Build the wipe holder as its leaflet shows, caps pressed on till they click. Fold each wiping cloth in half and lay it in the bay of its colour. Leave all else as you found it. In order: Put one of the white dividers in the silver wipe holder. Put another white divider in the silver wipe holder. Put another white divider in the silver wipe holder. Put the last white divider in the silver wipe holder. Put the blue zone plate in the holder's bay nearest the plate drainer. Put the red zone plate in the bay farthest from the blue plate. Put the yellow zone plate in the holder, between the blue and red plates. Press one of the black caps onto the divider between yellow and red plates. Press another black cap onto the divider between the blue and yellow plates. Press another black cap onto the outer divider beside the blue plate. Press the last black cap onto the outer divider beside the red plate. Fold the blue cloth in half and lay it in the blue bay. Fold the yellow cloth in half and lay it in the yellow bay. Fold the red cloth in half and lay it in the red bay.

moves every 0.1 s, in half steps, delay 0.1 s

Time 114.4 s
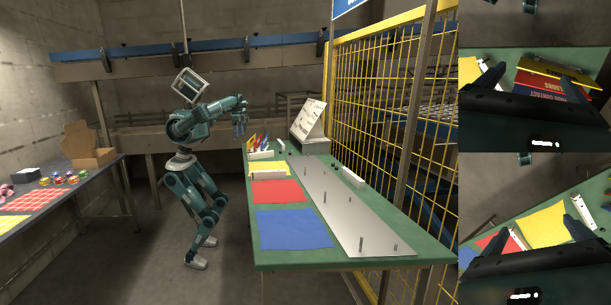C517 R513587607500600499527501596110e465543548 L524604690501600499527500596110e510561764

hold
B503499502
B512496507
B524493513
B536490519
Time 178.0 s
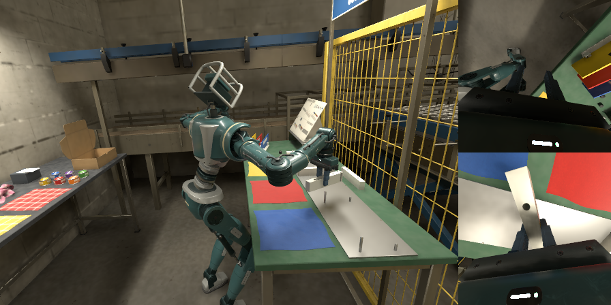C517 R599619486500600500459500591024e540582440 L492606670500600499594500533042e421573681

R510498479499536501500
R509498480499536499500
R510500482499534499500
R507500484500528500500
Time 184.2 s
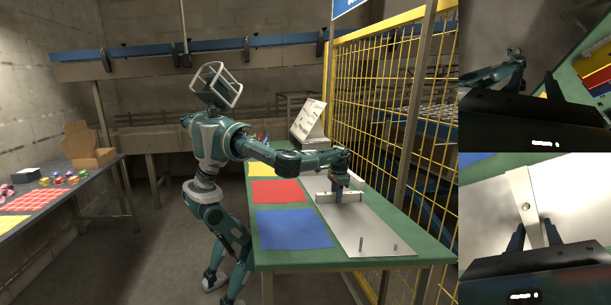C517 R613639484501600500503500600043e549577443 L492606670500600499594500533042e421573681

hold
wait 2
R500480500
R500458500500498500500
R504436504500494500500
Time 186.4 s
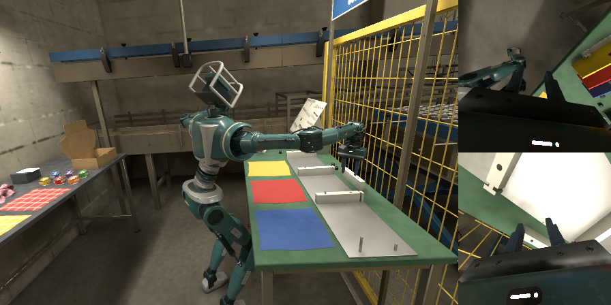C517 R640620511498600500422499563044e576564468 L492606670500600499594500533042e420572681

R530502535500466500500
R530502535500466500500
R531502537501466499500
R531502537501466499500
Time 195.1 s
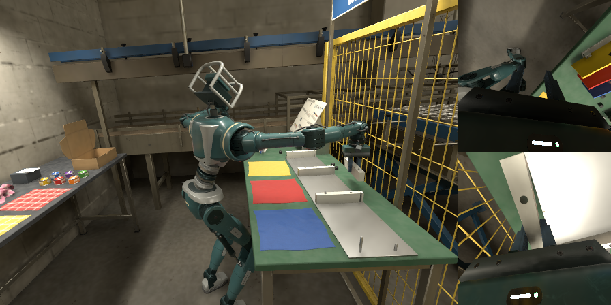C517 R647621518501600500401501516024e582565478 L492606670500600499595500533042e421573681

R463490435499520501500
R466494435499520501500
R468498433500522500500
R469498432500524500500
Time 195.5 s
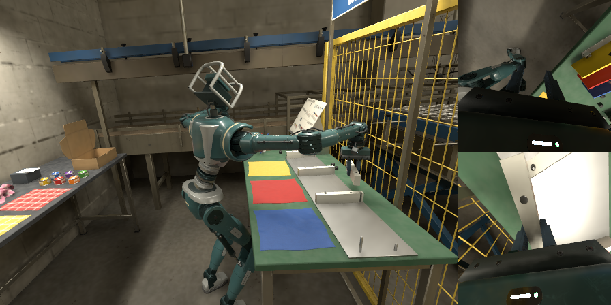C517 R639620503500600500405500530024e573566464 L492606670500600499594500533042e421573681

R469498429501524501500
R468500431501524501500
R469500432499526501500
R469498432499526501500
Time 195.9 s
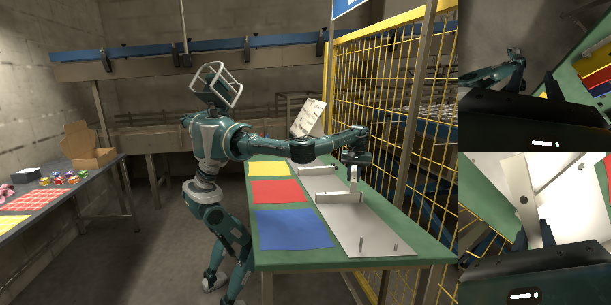C517 R632620487500600501412500548024e563570453 L492606670500600499594500533042e421573681

R470498431500524500500
R470500431500524500500
R470500431500524500500
R470500431499524501500
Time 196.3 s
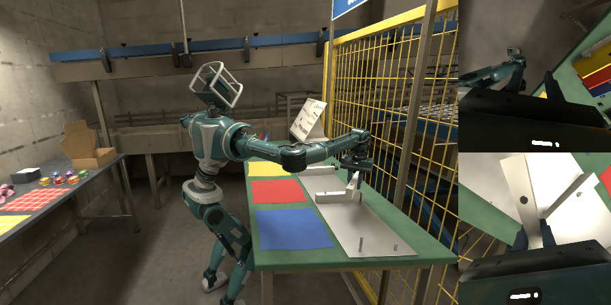C517 R625619471500600500423500564024e554574446 L492606670500600499594500533042e421573681

R472500429499526501500
R473500431500526500500
R475500429500526500500e465526487
R475500429500528500500e472520489
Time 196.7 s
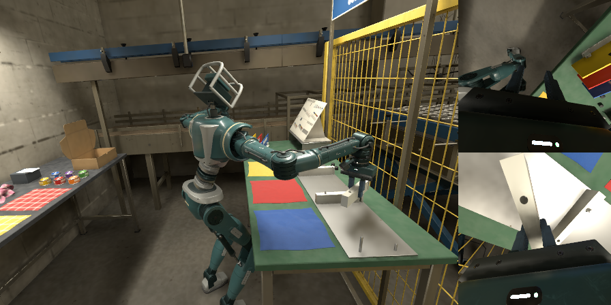C517 R619620456500600500437500578024e545578441 L492606670500600499594500533042e421573681

R477502429500528500500e473512490
R475502426499526501500e475510491
R476500428499526501500e480512494
R476500428499528501500e482510496
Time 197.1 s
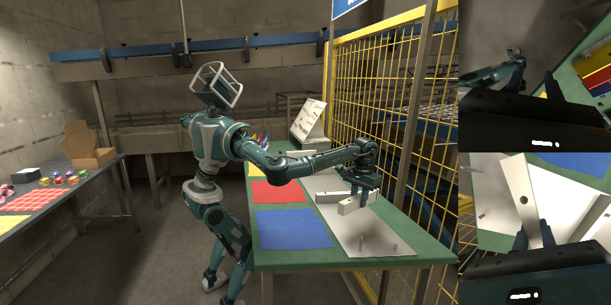C517 R613620439500600501455499589024e539582439 L492606670500600499594500533042e421573681

R477500429500528500500e483510497
R477500429499526499500
R476500428499526499500
R476500428500528500500
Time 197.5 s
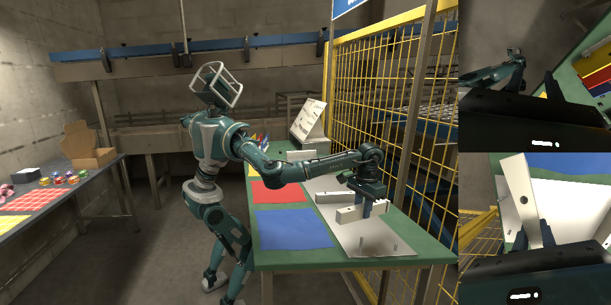C517 R608620423500600500475500597024e535584438 L492606670500600499594500533042e421572681

R476500428499528501500
R479500431497526500500
R483498443499520499500
R487498459500514500500
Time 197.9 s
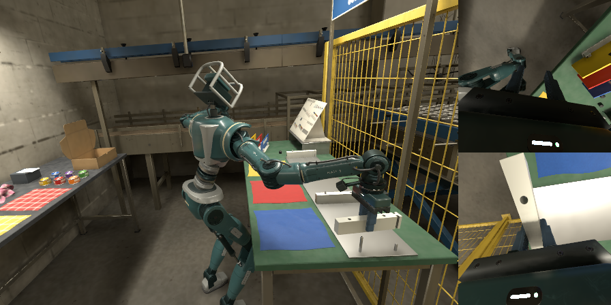C517 R602621407500600500496500600024e535583438 L492606670500600499594500533042e420572681

R494498480499508501500
hold
hold
hold
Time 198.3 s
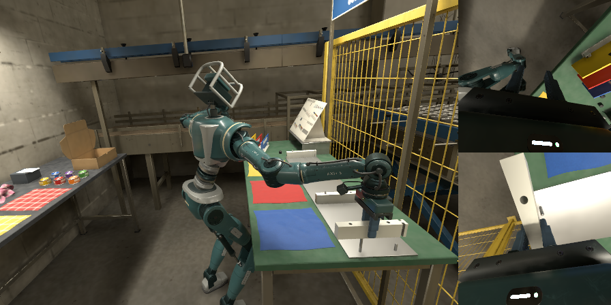C517 R601620402500600500503500600024e536582438 L492606670500600499594500533042e420572681

hold
R517502506
R534502514
R544502518
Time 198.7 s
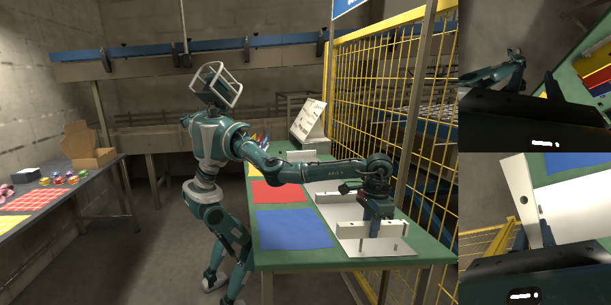C517 R603621403500600500503500600024e537581439 L492606670500600499594500533042e421572681

R541504516
R537510511501500499500
R533516510
R520510506
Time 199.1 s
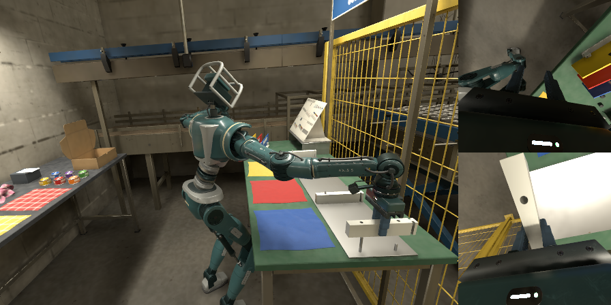C517 R612623406500600501503499600024e545578442 L492606670500600499594500533042e421572681

hold
hold
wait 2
R500500500
R499502501
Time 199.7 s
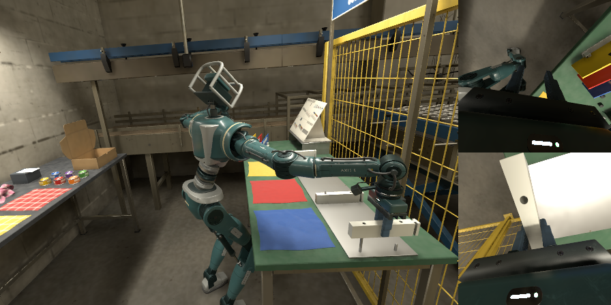C517 R613624406500600500502500600024e547577443 L492606670500600499594500533042e421572681

R499506501
R500508500
R500508500499500501500
R500510500
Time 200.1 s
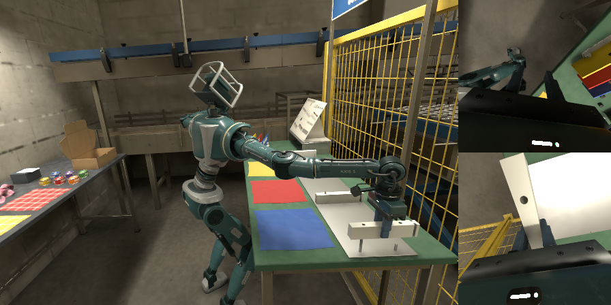C517 R613625406500600500502500600024e547577442 L492606670500600499594500533042e421572681

R501510501
R500510500
R500508500
R500510500
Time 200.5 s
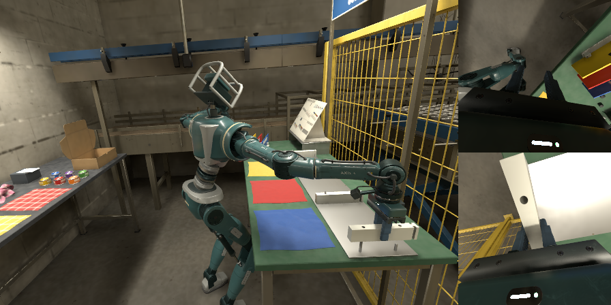C517 R613628406500600500502500600024e547577442 L492606670500600499594500533042e421572681

R500510500
R500508500
R500508500
R499510501
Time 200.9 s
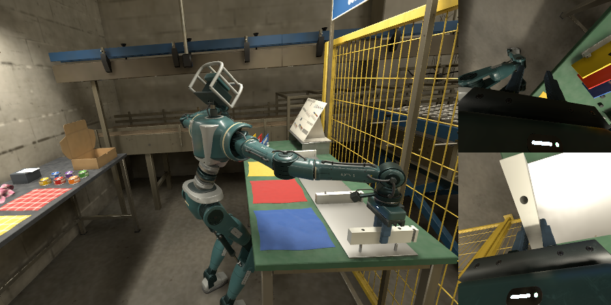C517 R613630406500600500502500600024e547577442 L492606670500600499594500533042e421572681

R499510501
R500510500
R500510500
R500508500
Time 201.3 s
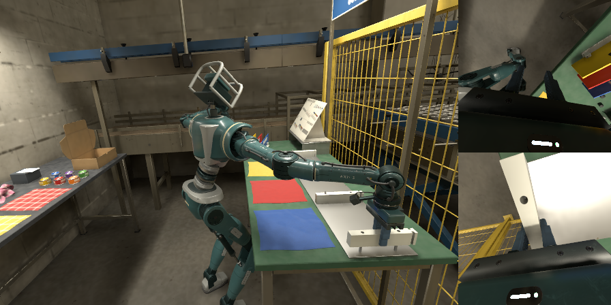C517 R613633406500600500502500600024e546578442 L492606670500600499594500533042e421572681

R500508500
R500510500
R501510501
R500510500
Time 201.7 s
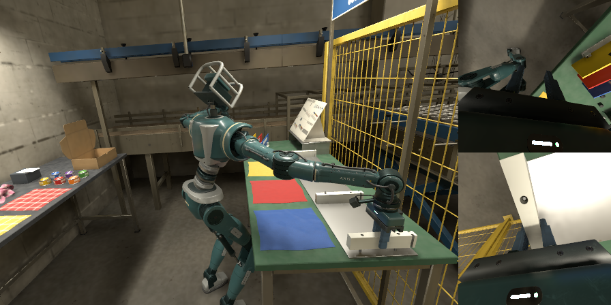C517 R613635406500600500502500600024e547578442 L492606670500600499594500533042e421572681

R499510501
R499508501
R501508501
R501510501
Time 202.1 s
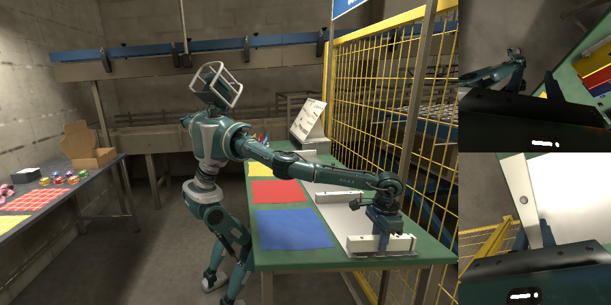C517 R613637406500600499503501600024e546578442 L492606670500600499594500533042e421572681

R500510500
R499510501
R499510501501500501500
R500500500
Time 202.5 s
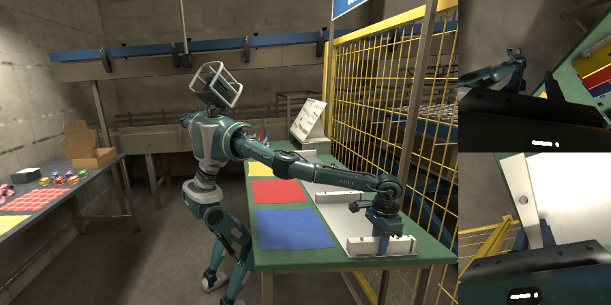C517 R613639406501600499502501600024e547578442 L492606670500600499595500533042e421572681

hold
hold
hold
hold
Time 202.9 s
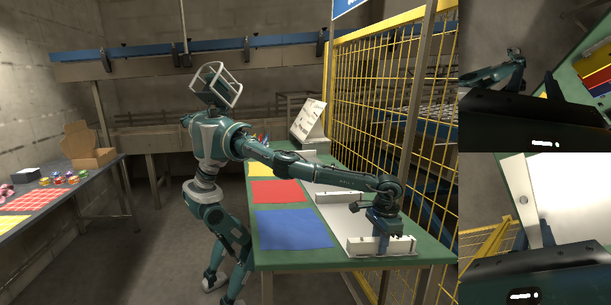C517 R613639406501600500502500600024e547578442 L492606670500600499594500533042e420573681

hold
R499500501499500501522
hold
R499500501501500501500
hold
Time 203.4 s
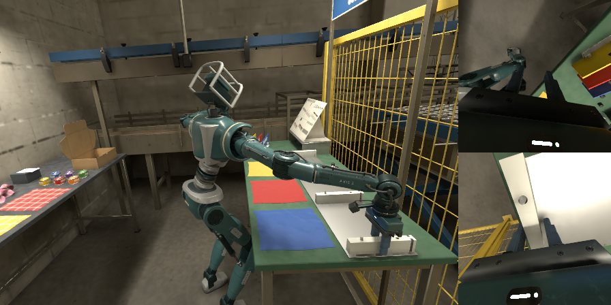C517 R613639407500600500502500600041e546578442 L492606670500600499594500533042e421572681

hold
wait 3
R501462499
R501424501500498500500
R499414516499496501500
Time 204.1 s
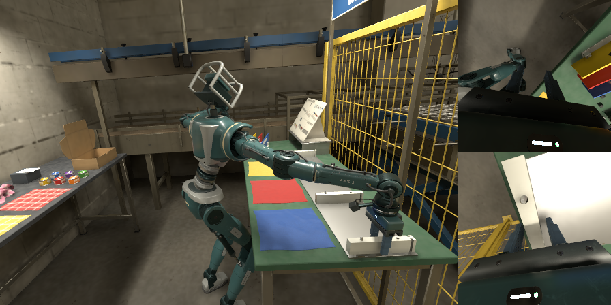C517 R614636406500600500502500600046e547577442 L492606670500600499595500533042e421572681

R500418528499494501500
R500422540500492500500
R499432544500490500500
R499458530
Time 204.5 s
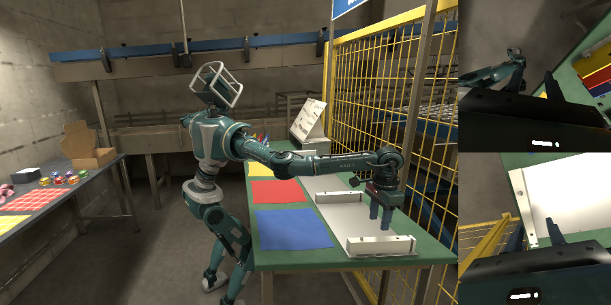C517 R614617413500600500498500600046e545577441 L492606670500600499594500533042e421572681

hold
hold
hold
hold
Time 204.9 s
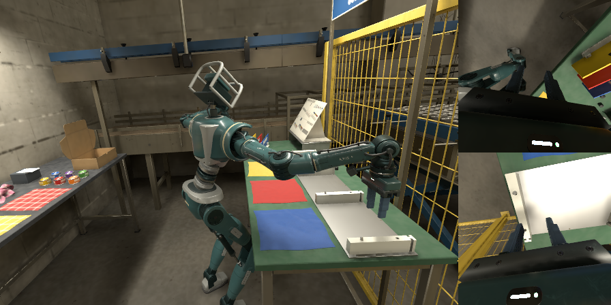C517 R614612416500600500495500600046e544577441 L492606670500600499595500533042e421572681

R493498518500492500500
R487498541500484500500e480518491
R480496562500476500500
R477494579500470500500
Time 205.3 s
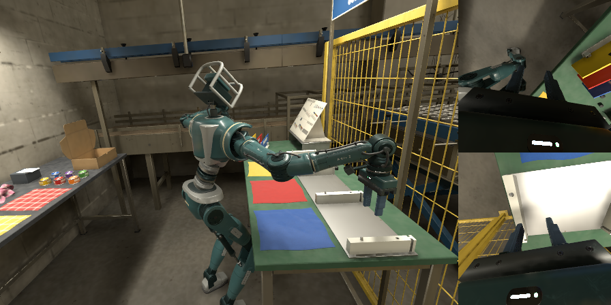C517 R612612421500600500489500599046e542579440 L492606670500600499594500533042e421573681

R474492585500466500500e469504489
R474492585501466501500e469486489
R474492585501466501500e473478490
R473492586501466501500e477474491
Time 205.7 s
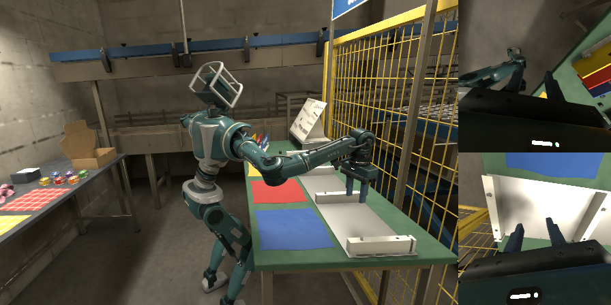C517 R607611439500600499465501594046e535580438 L492606670500600499594500533042e421573681

R473492586501466501500e486474494
R473494586501466501500e494484497
R476496586501466501500
R476496586501466501500
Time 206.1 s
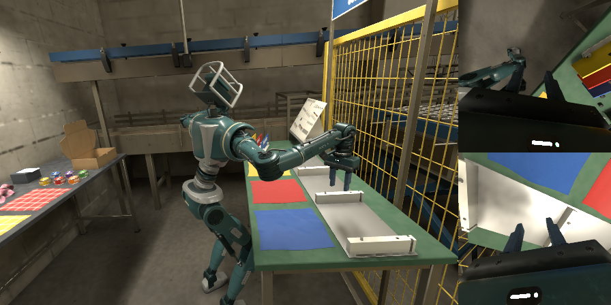C517 R601609458500600499442500581046e531575437 L492606670500600499595500533042e421573681

R476494586503466500500
R476494586501466499500
R476494586500466500500
R476494586501468501500
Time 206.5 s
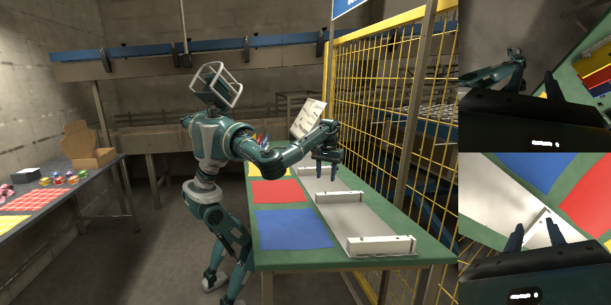C517 R596608477500600499423501563046e534574437 L492606670500600499594500533042e421573681

R476494586501468501500
R474494585501466501500
R474494585501466501500
R477496582500468500500
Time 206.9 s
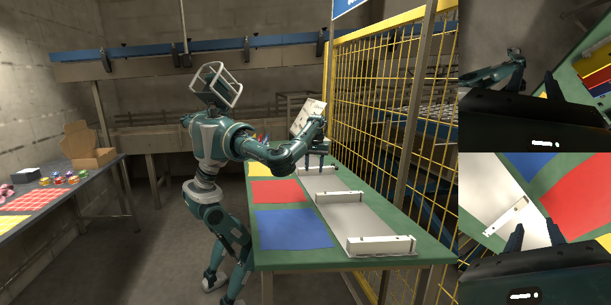C517 R590607497500600500409500542046e543573441 L492606670500600499594500533042e421573681

R482496566500474500500
R486496545501482501500
R491498523501490501500
R499500507
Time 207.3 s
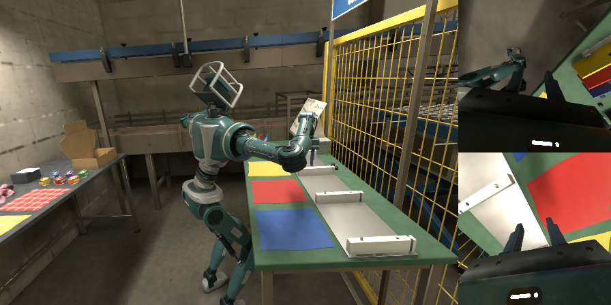C517 R586606511499600499403500523046e554572446 L492606670500600499595500533042e421573681

hold
hold
hold
B501502494
B502505484
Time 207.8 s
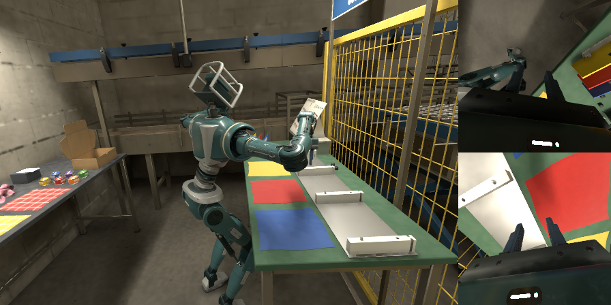C517 R586606512499600500402499521046e554572447 L492606670500600499594500533042e421573681

B503509473
B504513463
B505516454
B506519445
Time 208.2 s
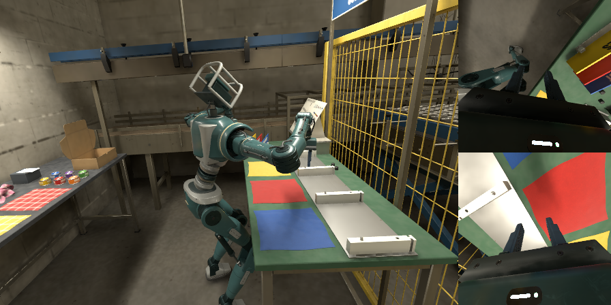C517 R581606507499600500404499529046e545572444 L500606672500600499597500525042e430573688

B507521438
B508523432
B508524428
B509525425
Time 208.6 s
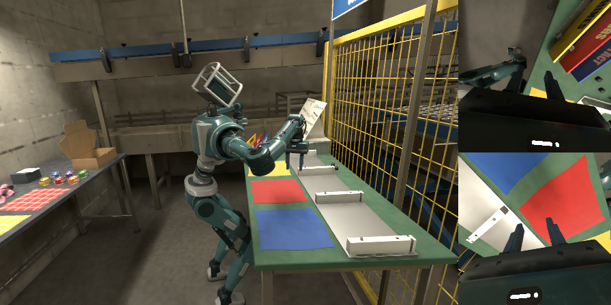C517 R569606498499600500411499546046e521572443 L520606674500600499600500507042e454573704

B509526423
B509526424
B509525426
B509524429
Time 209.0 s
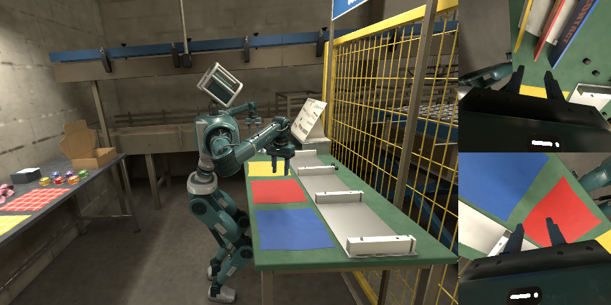C517 R551606489499600500425499566046e492572447 L545606672499600499599500483042e488573716

B508522434
B507520441
B506517448
B505514457
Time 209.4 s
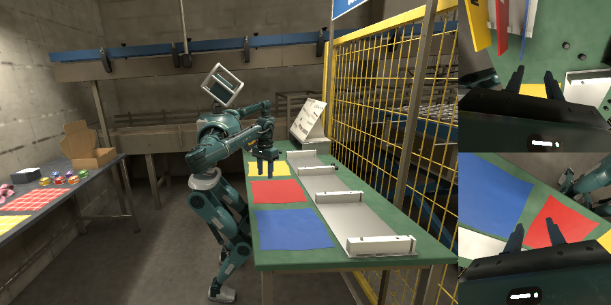C517 R534606485499600500440499580046e468572456 L566606666499600499593500463042e519573720

B503511467
B502508477
B501504488
hold
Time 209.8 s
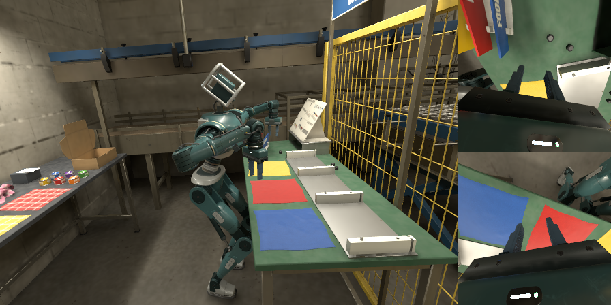C517 R525606484499600500449499586046e456572462 L577606660499600499588500453042e536573720

hold
hold
hold
hold
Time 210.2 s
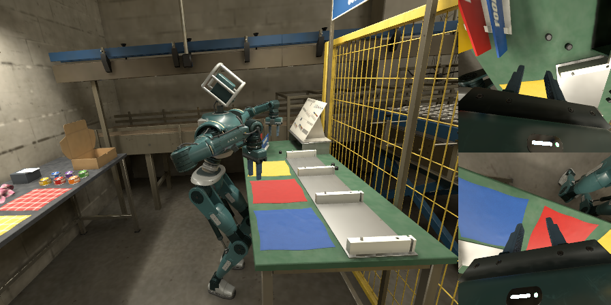C517 R525606484499600500449499586046e455572463 L577606660499600499588500453042e536573720

L496500516500498500500
L490502535500496500496
L484502555500494500500
L483502568500494500494
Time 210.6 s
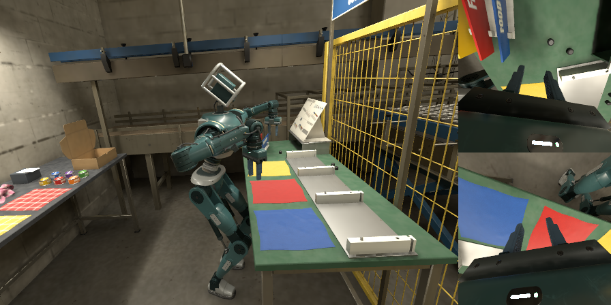C517 R525606484499600500449499586046e455572463 L576606665499600499589500455038e532574721

L482502575500492500500
L480502576500492500497
L482504575500492500500e425502507
L482504575501492499497e428486501
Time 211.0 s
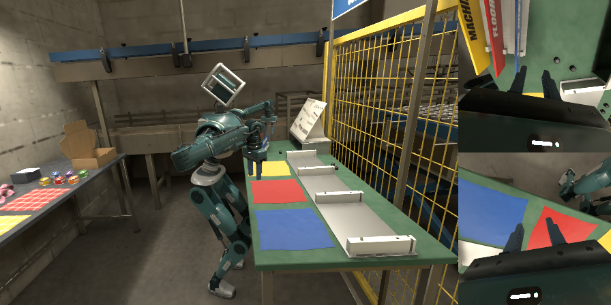C517 R525606484499600500449499586046e455572463 L572606682500600499592500460032e516577724

Re500500500 L482502575503492500500e429476497
L482502572501492501500e438468494
L486502559500494500500e451470493
L489500542501496499500e465474493
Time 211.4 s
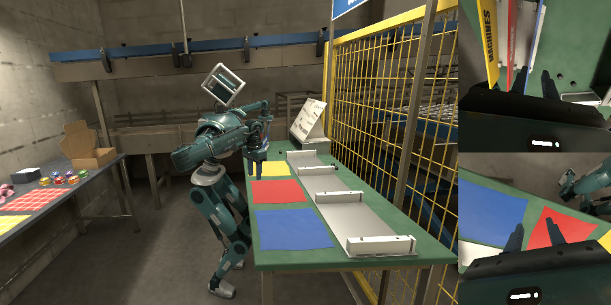C517 R525606484499600500449499586046e455572463 L568607698499600499594500466029e501572724

L494500523
hold
L500500500
hold
hold
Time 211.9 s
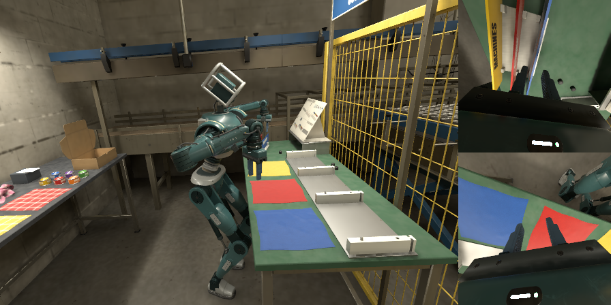C517 R525606484499600500449499586046e455572463 L567607702500600500594500467029e496569723

L500512500
L500524500
L501538501
L501548501500498500500
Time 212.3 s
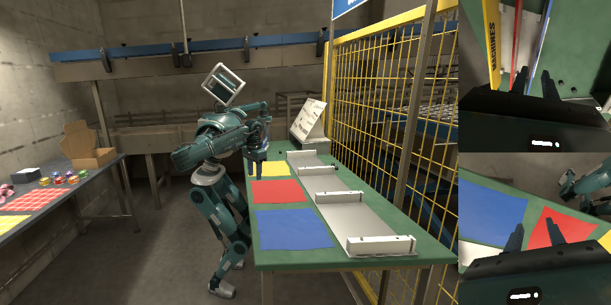C517 R525606484499600500449499586046e455572463 L567611702500600500594500467029e495569723

L501552501
L500552503
L499552501
L500550500
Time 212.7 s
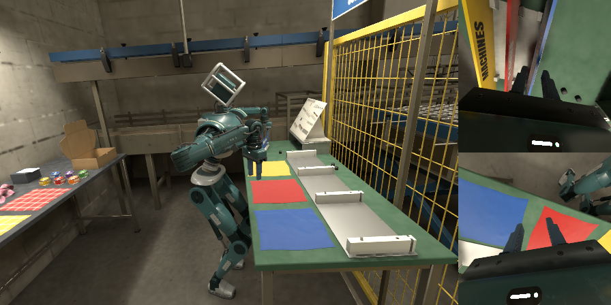C517 R525606484499600500449499586046e455572463 L567623703500600500595500467029e494568723

L500540500
L499528499e503506500
L499514499
L500504500
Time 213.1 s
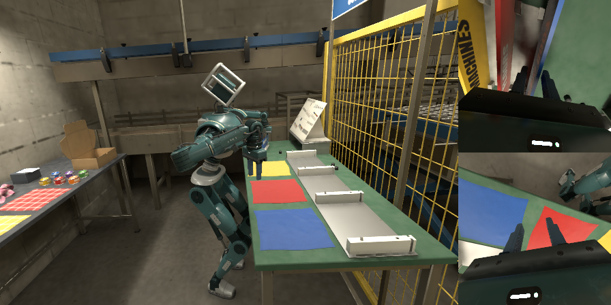C517 R525606484499600500449499586046e455572463 L567631703500600500595500467029e494568723

hold
hold
L500500500500500500471
hold
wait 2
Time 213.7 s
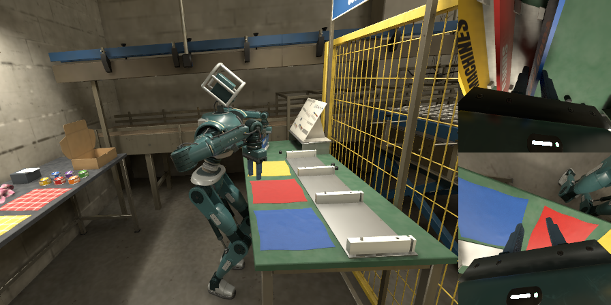C517 R525606484499600500449499586046e455572463 L567631703500600500595500467020e494568723

hold
hold
hold
hold
L503482500
